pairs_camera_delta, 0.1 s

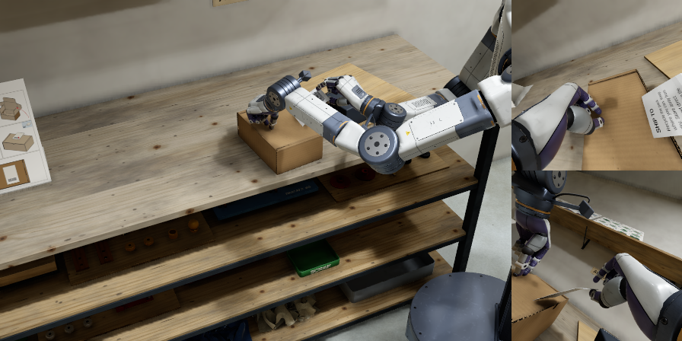R 194 -228 1865, -71 -1 71, -36 -85 -38, 5, tips 12 33 124, 15 63 125, 7 44 74, -10 40 66, -22 39 59. L 37 -139 1858, 14 63 76, 71 47 -52, 0, tips 14 -36 125, 16 -57 125, 6 -43 74, -10 -40 66, -21 -39 60. Base. Camera 1121, -3 -79 -61

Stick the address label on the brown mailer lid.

R: position x=-2 y=+1 z=+1 rotation rx=+0.0 ry=+0.1 rz=+0.1 grip=+2 thumb thumb_x=+2 thumb_y=-2 thumb_z=+0 index index_x=+0 index_y=-1 index_z=+0 middle middle_x=+0 middle_y=+0 middle_z=+0 ring ring_x=+0 ring_y=+0 ring_z=+0 little little_x=+0 little_y=+0 little_z=+0 | L: position x=-1 y=+5 z=+3 rotation rx=-0.1 ry=+0.1 rz=-0.1 thumb thumb_x=+1 thumb_y=+0 thumb_z=+0 index index_x=+0 index_y=+0 index_z=+0 middle middle_x=+0 middle_y=+0 middle_z=-1 ring ring_x=+0 ring_y=+0 ring_z=+0 little little_x=+0 little_y=+0 little_z=+0 | base forward=+0 left=+0 turn_left=+0.0
